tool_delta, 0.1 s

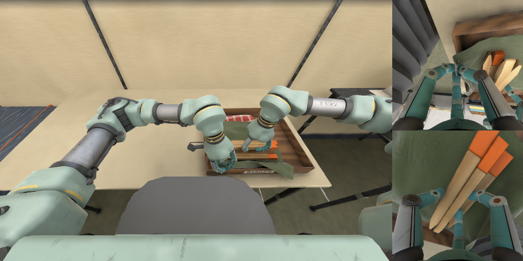R 238 478 312, 0 100 2, 0 2 -100, 46, tips 0 -36 146, 23 17 145, -24 17 145. L 102 451 207, 31 93 -17, -32 27 91, 3, tips 0 5 148, 9 -8 148, -9 -8 149. Base. Head 0 50. Camera 531, 0 77 64, 100 0 0

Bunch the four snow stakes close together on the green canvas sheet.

R501528503500500500486t500510498i496494498m504495499 L500500500500500500497t500490495i492508495m510509493 B500500500
